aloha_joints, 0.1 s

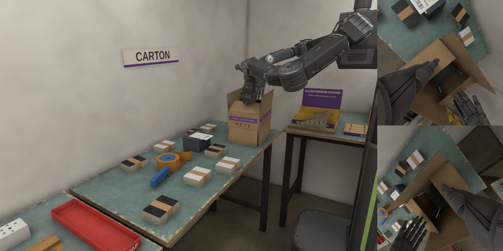R joints 75 36 -93 94 95 -46 134, 521 3 301, -2 96 -29, 16 -29 -94, 27, tips 47 87 63, 22 121 81, 4 134 79, -15 122 82, -33 103 71. L joints 43 44 -51 101 -100 68 -49, 517 88 300, 9 -95 -29, -12 -30 95, 26, tips 47 -87 63, 23 -120 82, 6 -130 84, -15 -122 82, -33 -104 71. Torso joints 916. Base. Camera 81 1410 531, 52 -80 -30, -85 -53 -4
[0.757, 0.765, -0.886, 1.761, -1.753, 1.178, -0.856, 0.32, 0.047, -0.087, 0.063, 0.023, -0.120, 0.082, 0.006, -0.130, 0.084, -0.015, -0.122, 0.082, -0.033, -0.104, 0.071, 1.304, 0.633, -1.620, 1.643, 1.661, -0.811, 2.343, 0.34, 0.047, 0.087, 0.063, 0.022, 0.121, 0.081, 0.004, 0.134, 0.079, -0.015, 0.122, 0.082, -0.033, 0.103, 0.071, 0.916, 0.000, 0.000, 0.000]

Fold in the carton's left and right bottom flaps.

[0.724, 0.729, -0.904, 1.724, -1.776, 1.128, -0.877, 0.29, 0.048, -0.086, 0.062, 0.023, -0.120, 0.082, 0.004, -0.126, 0.086, -0.015, -0.123, 0.081, -0.033, -0.104, 0.071, 1.253, 0.595, -1.623, 1.597, 1.652, -0.766, 2.319, 0.30, 0.048, 0.087, 0.063, 0.022, 0.120, 0.082, 0.002, 0.126, 0.087, -0.015, 0.122, 0.082, -0.033, 0.103, 0.072, 0.916, 0.000, 0.000, 0.000]
